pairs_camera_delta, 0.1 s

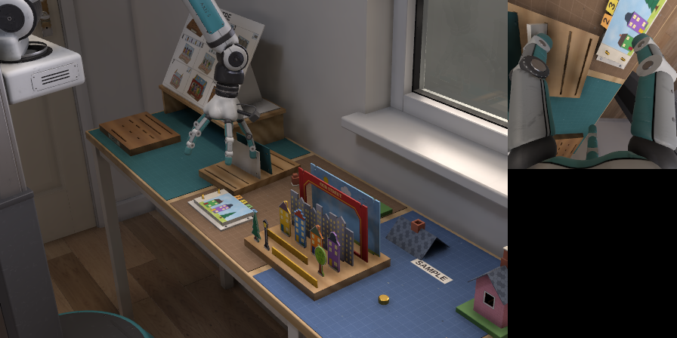R -95 -52 1942, -16 94 30, -99 -15 -7, 158, tips 0 -94 145, 89 -29 145, 55 76 145, -55 76 145, -89 -29 145. Base. Camera 929, -5 -89 -45

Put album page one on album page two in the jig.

position x=+11 y=-4 z=+7 rotation rx=+0.0 ry=+0.1 rz=-0.1 thumb thumb_x=+0 thumb_y=+0 thumb_z=+0 index index_x=-1 index_y=+0 index_z=+0 middle middle_x=+0 middle_y=+0 middle_z=+0 ring ring_x=+0 ring_y=+0 ring_z=+0 little little_x=+0 little_y=+0 little_z=+0
